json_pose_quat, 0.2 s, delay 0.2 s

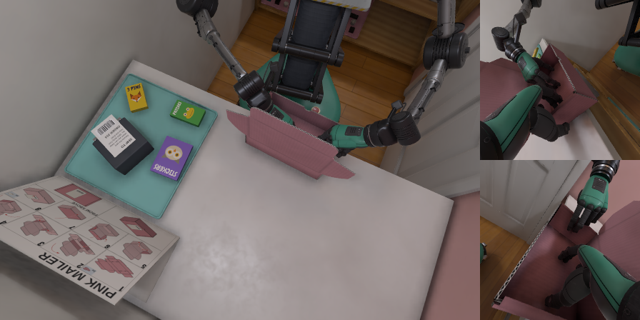R 482 -29 817, 2 0 -100, 30 95 1, 81, tips 15 -1 125, 23 95 126, 6 96 125, -10 40 66, -21 39 60. L 509 138 848, 29 -6 -96, 19 98 -1, 35, tips 15 -24 125, 25 -76 126, 6 -73 126, -10 -40 66, -22 -39 60. Base. Camera 852 -41 1696, -27 -8 -96, -27 96 -1
{"right": {"position": [0.482, -0.029, 0.817], "rotation": [0.010, 0.151, 0.988, 0.001], "gripper": 0.081, "thumb": [0.015, -0.001, 0.125], "index": [0.023, 0.095, 0.126], "middle": [0.006, 0.096, 0.125], "ring": [-0.010, 0.040, 0.066], "little": [-0.021, 0.039, 0.060]}, "left": {"position": [0.509, 0.138, 0.848], "rotation": [0.148, 0.094, 0.984, -0.018], "gripper": 0.035, "thumb": [0.015, -0.024, 0.125], "index": [0.025, -0.076, 0.126], "middle": [0.006, -0.073, 0.126], "ring": [-0.010, -0.040, 0.066], "little": [-0.022, -0.039, 0.060]}, "base": [0.000, 0.000, 0.000]}

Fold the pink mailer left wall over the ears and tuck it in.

{"right": {"position": [0.481, -0.031, 0.802], "rotation": [-0.002, 0.152, 0.988, -0.023], "gripper": 0.086, "thumb": [0.014, -0.001, 0.125], "middle": [0.005, 0.103, 0.127], "ring": [-0.010, 0.039, 0.066]}, "left": {"position": [0.512, 0.139, 0.821], "rotation": [0.179, 0.123, 0.965, 0.148], "gripper": 0.029, "index": [0.024, -0.068, 0.125], "middle": [0.006, -0.067, 0.125], "little": [-0.021, -0.039, 0.059]}}
